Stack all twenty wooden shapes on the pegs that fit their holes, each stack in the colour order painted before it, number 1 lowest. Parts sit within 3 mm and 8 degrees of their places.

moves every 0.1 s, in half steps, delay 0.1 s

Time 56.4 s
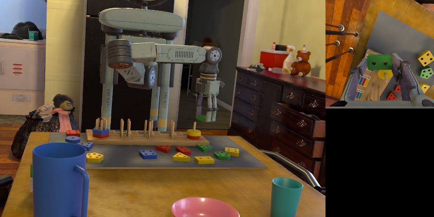C512 R545583647501600500555500417060e457529624

R406480446499530503500e396506534
R405494444501528502500
R411502447501528502500e406502549
R420506452501528502500e418496550
R441514465498526501500
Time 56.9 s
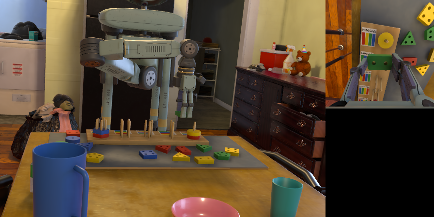C512 R522581634500600501531500405060e432530635

R464516478498520501500
R484512491498512501500
R494504497
hold
hold
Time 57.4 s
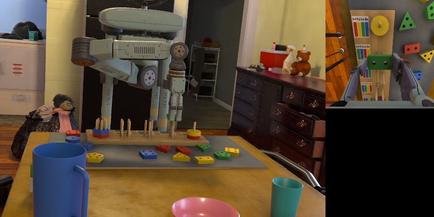C512 R517583631500600499522499402060e427531639

R502504499
R502508499501498502500
R500512500
R500518500
R501528502
